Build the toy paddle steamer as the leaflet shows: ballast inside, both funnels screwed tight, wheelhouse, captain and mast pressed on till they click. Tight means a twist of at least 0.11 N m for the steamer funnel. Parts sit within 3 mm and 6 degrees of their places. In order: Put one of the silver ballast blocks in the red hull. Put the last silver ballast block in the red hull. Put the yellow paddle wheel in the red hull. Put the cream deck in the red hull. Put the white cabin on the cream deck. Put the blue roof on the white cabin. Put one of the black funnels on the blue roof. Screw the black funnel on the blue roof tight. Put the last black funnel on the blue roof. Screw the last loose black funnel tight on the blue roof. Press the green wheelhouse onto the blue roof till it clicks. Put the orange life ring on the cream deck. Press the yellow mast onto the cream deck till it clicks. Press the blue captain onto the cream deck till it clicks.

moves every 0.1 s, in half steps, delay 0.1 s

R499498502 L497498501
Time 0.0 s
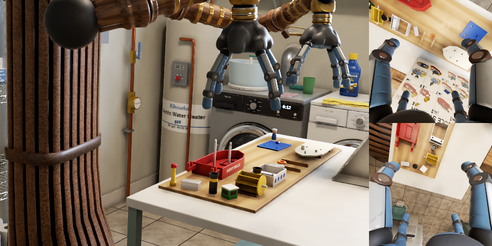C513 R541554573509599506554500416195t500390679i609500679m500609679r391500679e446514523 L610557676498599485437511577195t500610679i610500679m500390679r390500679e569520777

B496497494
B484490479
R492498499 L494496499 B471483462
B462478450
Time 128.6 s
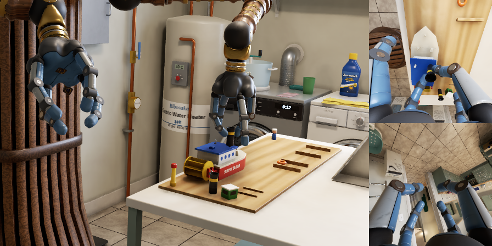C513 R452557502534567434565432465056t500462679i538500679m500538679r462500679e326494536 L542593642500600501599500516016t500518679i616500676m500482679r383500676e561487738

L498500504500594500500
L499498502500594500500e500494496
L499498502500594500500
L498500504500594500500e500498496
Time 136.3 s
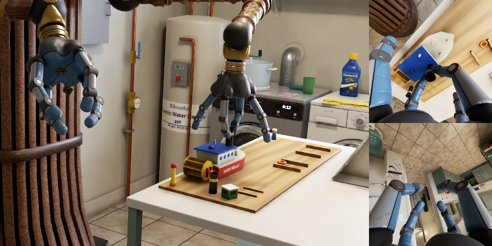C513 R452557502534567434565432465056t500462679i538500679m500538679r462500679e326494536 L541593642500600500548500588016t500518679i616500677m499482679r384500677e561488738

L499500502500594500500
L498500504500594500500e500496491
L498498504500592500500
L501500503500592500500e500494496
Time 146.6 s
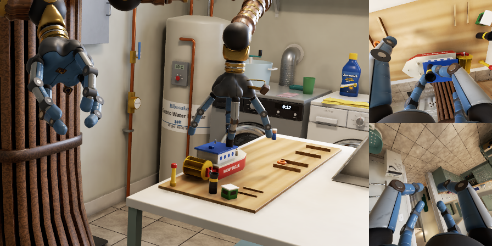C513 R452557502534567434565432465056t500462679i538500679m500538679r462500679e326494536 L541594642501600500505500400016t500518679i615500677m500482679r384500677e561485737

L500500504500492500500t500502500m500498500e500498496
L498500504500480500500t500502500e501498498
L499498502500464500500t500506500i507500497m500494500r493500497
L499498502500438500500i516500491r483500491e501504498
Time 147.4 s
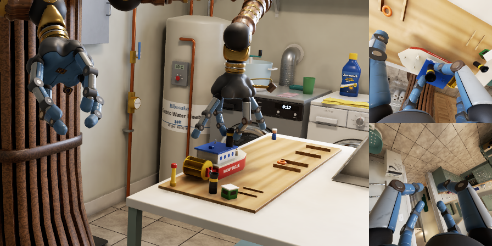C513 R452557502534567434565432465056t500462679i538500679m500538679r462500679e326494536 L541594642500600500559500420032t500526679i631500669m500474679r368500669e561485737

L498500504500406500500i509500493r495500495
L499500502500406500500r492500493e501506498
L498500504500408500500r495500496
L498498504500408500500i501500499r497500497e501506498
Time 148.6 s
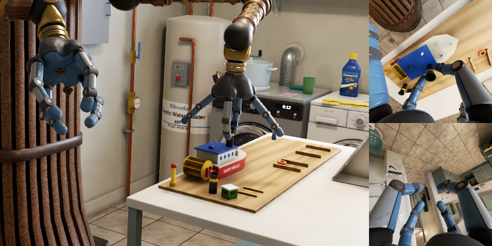C513 R452557502534567434565432465056t500462679i538500679m500538679r462500679e326494536 L542594642500600501533500594032t500526679i646500658m500474679r354500658e561489739

L498500504500408500500
L499500502500408500500e501506498
L499498502498408499500
L501498503498408499500e500510504
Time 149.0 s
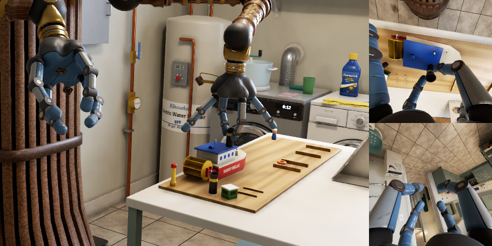C513 R452557502534567434565432465056t500462679i538500679m500538679r462500679e326494536 L541594642500600501454499589032t500526679i646500658m500474679r354500658e561490739

L500500504500408500500
L498498504500406500500e501508503
L499498502500406500500
L499500502500408500500e501510503
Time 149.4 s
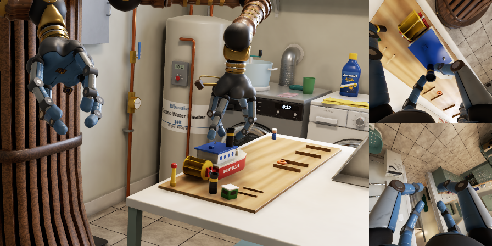C513 R452557502534567434565432465056t500462679i538500679m500538679r462500679e326494536 L541594642500600500407500536032t500526679i646500658m500474679r354500658e561492740

L498500504500410500500
L498498504498436499500e500504500
L499498502498474499500
hold
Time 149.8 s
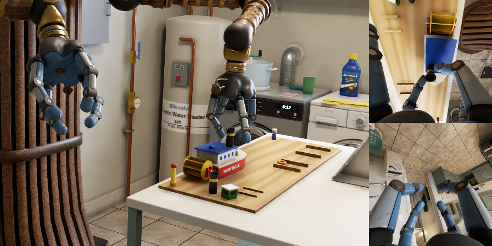C513 R452557502534567434565432465056t500462679i538500679m500538679r462500679e326494536 L541594642500600500402500478032t500526679i646500658m500474679r354500658e561494741

hold
hold
L498498504500504500500t500495500m500505500
Lt500494500m500506500
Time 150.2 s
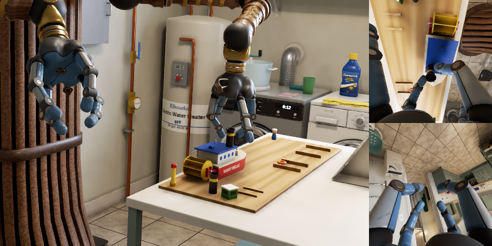C513 R452557502534567434565432465056t500462679i538500679m500538679r462500679e326494536 L541594642500600500404500473032t500526679i646500658m500474679r354500658e561493741

L498496504500504500500t500494500m500506500
L499496502500508500500t500494499m500507499
L499498502500518500500t500494499m500507499
L499500502500534500500t500499499m500502499
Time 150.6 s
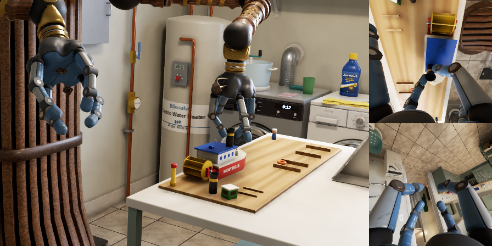C513 R452557502534567434565432465056t500462679i538500679m500538679r462500679e326494536 L541594642500600500403500476021t500520679i646500658m500479680r354500658e561493741

L498500504500558500500t500494496i497500502m500510494r502500502
L498500504500580500500t500488492i492500506m501519488r507500506e500496496
L499500502500590500500t500484491i492500506m501524485e501486494
L499498502500590500500i492500506m502523486r508500506
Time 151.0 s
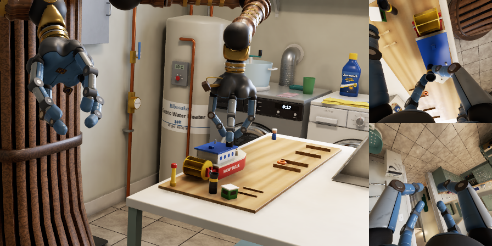C513 R452557502534567434565432465056t500462679i538500679m500538679r462500679e326494536 L541594642500600500402500519016t500518678i642500660m499482679r356500660e561493740

L501498503500590500500i492500506r508500506e501494498
L498500504500590500500i492500505r508500506
L498498504500590500500i492500505r508500505e500494491
L498498504500592500500i492500505r508500505
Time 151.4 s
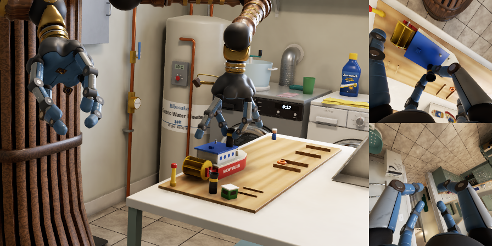C513 R452557502534567434565432465056t500462679i538500679m500538679r462500679e326494536 L541594642500600500438500578016t500517678i633500667m499482678r366500667e561491740

L501500503500594500500i493500504r508500505e500492491
L501500503500594500500i493500504r508500505
L498500504500594500500i493500504r507500504e500496491
L498500504500594500500
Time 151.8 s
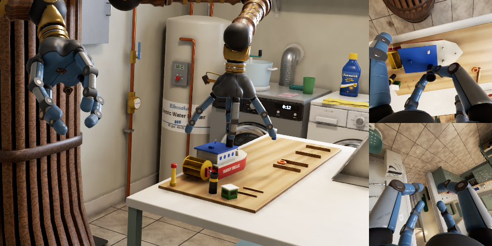C513 R452557502534567434565432465056t500462679i538500679m500538679r462500679e326494536 L541594642500600500505500600016t500517678i624500672m499482678r376500673e561489739

L499500502500594500500i494500503m503523486e500496491
L499500502500596500500
L498500504500596500500e500496491
L498500504500594500500
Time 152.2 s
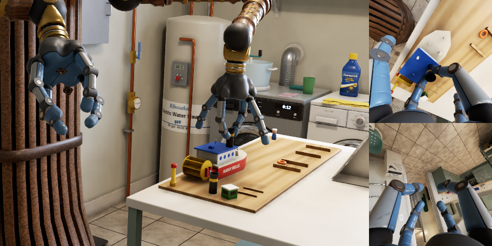C513 R452557502534567434565432465056t500462679i538500679m500538679r462500679e326494536 L541594642500600500571500571016t500517678i617500676m499482678r380500676e561488738

L498500504500594500500e500494496
L498500504500590500500
L498500504500576500500
L498502504500560500500e501498498
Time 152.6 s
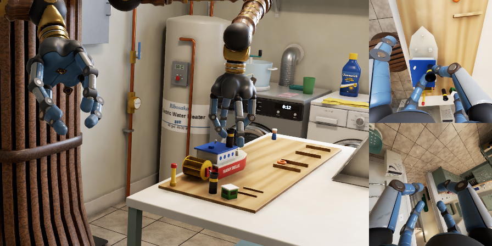C513 R452557502534567434565432465056t500462679i538500679m500538679r462500679e326494536 L541594642500600501600500506015t500517678i617500676m499482678r380500676e561486738

L498502504500554500500
L498500504500554500500
L498500504500554500500e500500496
L498502504500552500500
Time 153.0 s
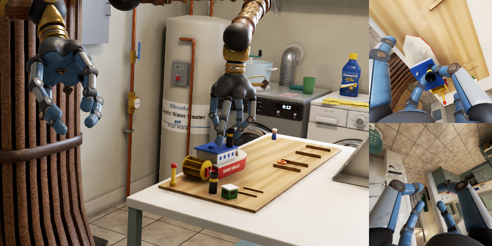C513 R452557502534567434565432465056t500462679i538500679m500538679r462500679e326494536 L541594642500600500593500462015t500517678i617500676m499482678r380500676e561486737

L499502502500552500500e501500498
L499502502499548502500
L497502503499528502500t499485491i499500501m506523486r502500500
L497502503500510500500
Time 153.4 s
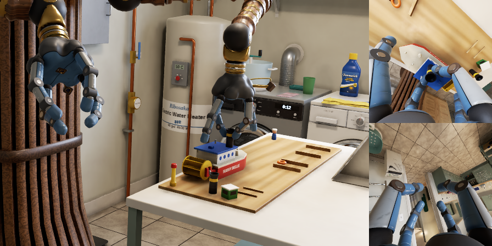C513 R452557502534567434565432465056t500462679i538500679m500538679r462500679e326494536 L542594642500600500571500429015t500517678i617500676m497482678r380500676e561485737

Lt499485491m508523486r502500501
Lt499486492r503500501
L499500502500496500500
L499500502500490500500t499486492m509523486
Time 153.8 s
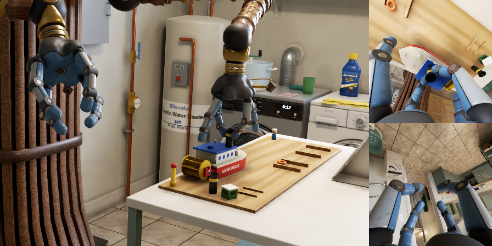C513 R452557502534567434565432465056t500462679i538500679m500538679r462500679e326494536 L541595642500600501567500426015t500517678i616500677m497482678r382500676e561485737

L499502502498486499500t499486492
L499502502498486499500t499486492e501502498
L501500503500488500500t499486492
Lt498485492
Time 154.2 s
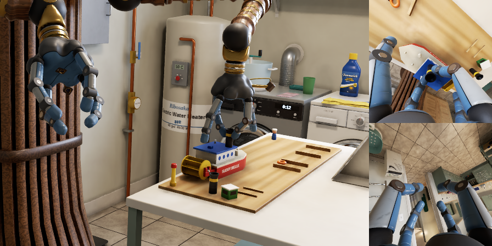C513 R452557502534567434565432465056t500462679i538500679m500538679r462500679e326494536 L541594642501600500574500432015t500517678i616500677m499482678r385500677e561485737

Lt499486492
Lt498486492
Lt499486492
Lt499490494m504516491
Lt500497499m502505498
Lt500501500m500499500
Lt500501500m500499500
Lt500502500m501498500
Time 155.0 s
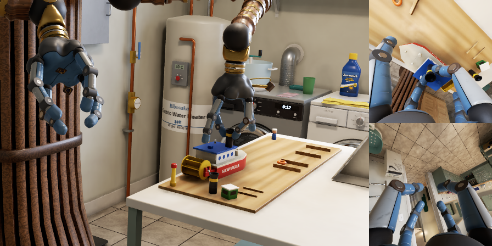C513 R452557502534567434565432465056t500462679i538500679m500538679r462500679e326494536 L541594642500600500575500434017t500518678i616500677m499481679r385500677e561485737

Lt500503500
Lt500506500i507500497m501494500r493500497
Lt500506500i517500491m501494499r484500491
Li521500488m501495500r483500491
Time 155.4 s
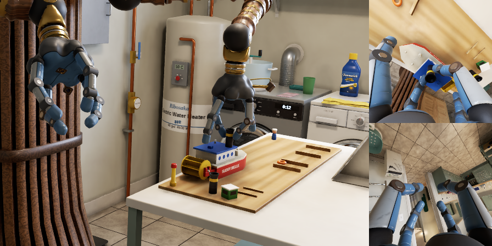C513 R452557502534567434565432465056t500462679i538500679m500538679r462500679e326494536 L541595642500600501575500434024t500522678i617500677m499478679r384500677e561485737

Li520500486r484500490
Li512500491r487500491
L498496504r488500491
L498494504i507500494r491500493
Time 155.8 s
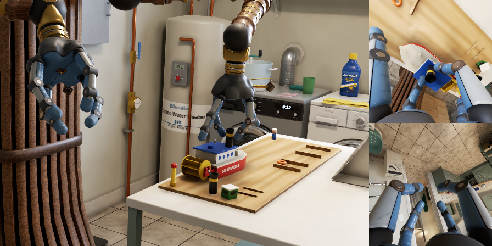C513 R452557502534567434565432465056t500462679i538500679m500538679r462500679e326494536 L541595642500600500575500434033t500526678i638500664m500473679r364500665e561485737

Li508500493r494500495
L499494502i505500496
L499478502i504500496
L499462502r499500499e497480501
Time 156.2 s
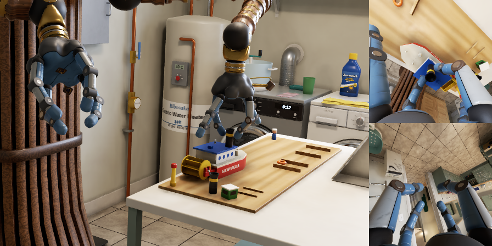C513 R452557502534567434565432465056t500462679i538500679m500538679r462500679e326494536 L541594642500600500575500434033t500526678i643500660m500473679r356500659e561485737

L498456504e497472507
L498458504e497474507
L498476504e498488499
L501492503e500498496
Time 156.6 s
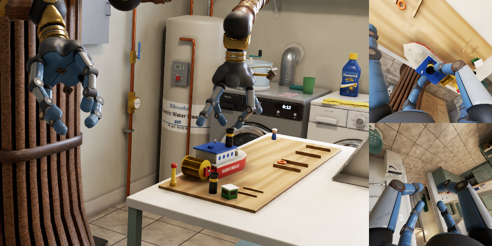C513 R452557502534567434565432465056t500462679i538500679m500538679r462500679e326494536 L541585642501600500575500434033t500526678i646500657m500473679r354500657e560479739

hold
hold
hold
L497498501500498500500t500501500
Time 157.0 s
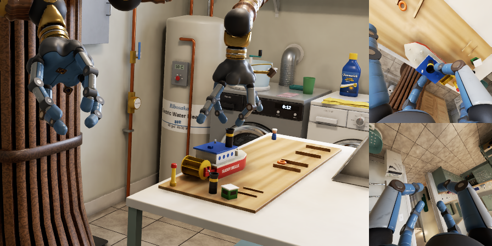C513 R452557502534567434565432465056t500462679i538500679m500538679r462500679e326494536 L541584642500600500575500434033t500526678i646500657m500473679r354500657e560479739

L494490489500488500500t500502500m500499500
L492484474498474499500
L487492455498456499500e501502450
L481506439500440500500e501508430
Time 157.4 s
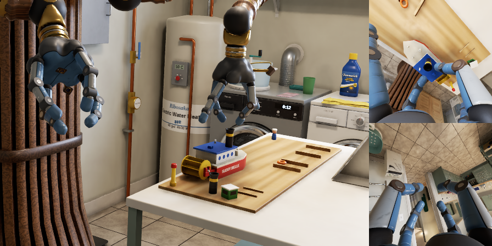C513 R452557503534567434565432465056t500462679i538500679m500538679r462500679e326494536 L540582639501600500582500442035t500527678i646500657m500473679r354500657e560478736

L476518421500428500500e499520414
L474528412500418500500e495530404
L473534409498414499500e490534401
L472538411498416499500e485536406
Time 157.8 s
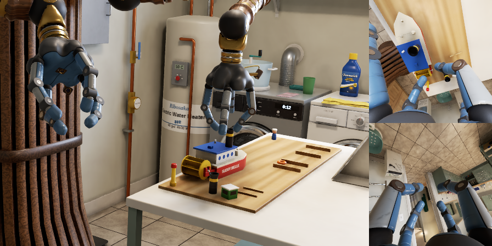C513 R452557502534567434565432465056t500462679i538500679m500538679r462500679e326494536 L536586622500600501600500493036t500528678i646500657m500472679r354500657e559482718

L474540416498420499500e481538410
L476542421498424499500e478540413
L479542434496436498500e477538424
L484540447496450498500e480532443
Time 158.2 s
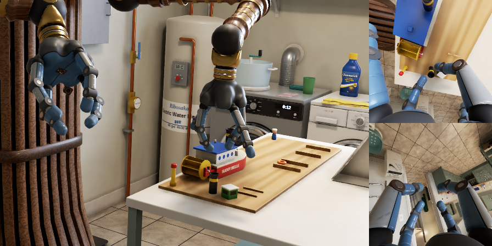C513 R452557502534567434565432465056t500462679i538500679m500538679r462500679e326494536 L531594605500600501588500547036t500528678i646500657m500472679r354500657e555490697

L489536466498466499500
L493528481498480499500
L496514494
L499504502
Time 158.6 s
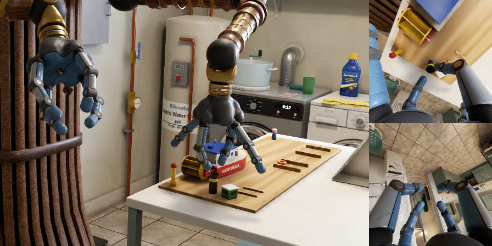C513 R452557502534567434565432465056t500462679i538500679m500538679r462500679e326494536 L528604593500600501566499575036t500528678i646500657m500472679r354500657e552496688

hold
hold
hold
L501510503
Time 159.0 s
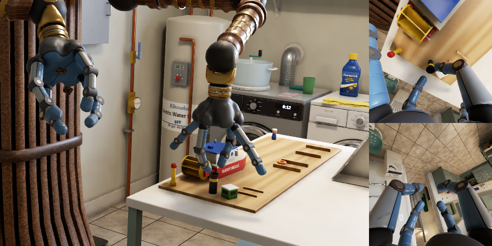C513 R452557503534567434565432465056t500462679i538500679m500538679r462500679e326494536 L528605593500600500566500575036t500528678i646500657m500472679r354500657e552496688

L500524504
L498528504
L499526502
L499522502
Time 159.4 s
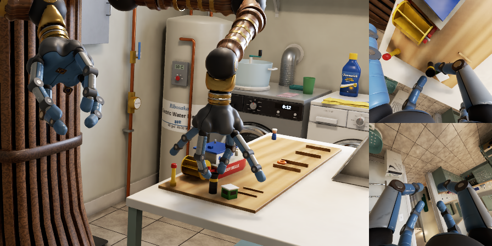C513 R452557502534567434565432465056t500462679i538500679m500538679r462500679e326494536 L528610593500600500566500575036t500528678i646500657m500472679r354500657e551499687

L498516504
Le497502497
hold
hold
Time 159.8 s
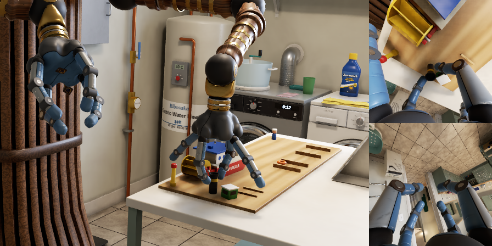C513 R452557502534567434565432465056t500462679i538500679m500538679r462500679e326494536 L528613593500600500566500575036t500528678i646500657m500472679r354500657e551502687

hold
Lt500498500m500503500
L501498503t500496500m500505500
Lm500505500
Lt500496500m500505500
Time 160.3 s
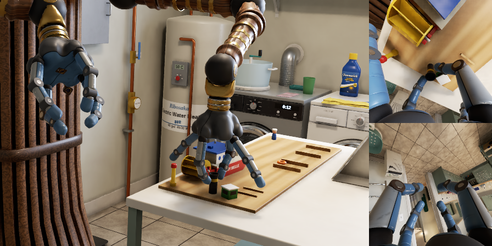C513 R452557502534567434565432465056t500462679i538500679m500538679r462500679e326493536 L528613593500600500566500575034t500527678i646500657m500473679r354500657e551501687

Lt500496500m500505500
Lt500496501m500505500
Lt500496501m500506500
Lt500495500m500506500
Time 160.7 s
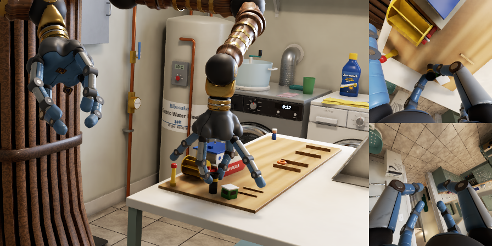C513 R452557502534567434565432465056t500462679i538500679m500538679r462500679e326493536 L528613593500600500566500575021t500521679i646500657m500480679r354500657e551501687

Lt500498499m500504498
Lt500495496i496500504m500509494r503500503
Lt500491494i492500506m500515490r506500505
L499496502t500489494m500515491r508500506
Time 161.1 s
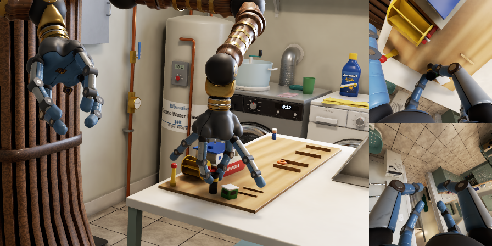C513 R452557502534567434565432465056t500462679i538500679m500538679r462500679e326493536 L528613593500600500566500575018t500520679i646500658m500482679r355500658e551501687

L499480502i492500506r508500506
L498460504i492500506r508500506
L499438508500498500500i492500505r508500505e506464511
Re505502498 L501424518500494500500i492500505r508500505e509454519
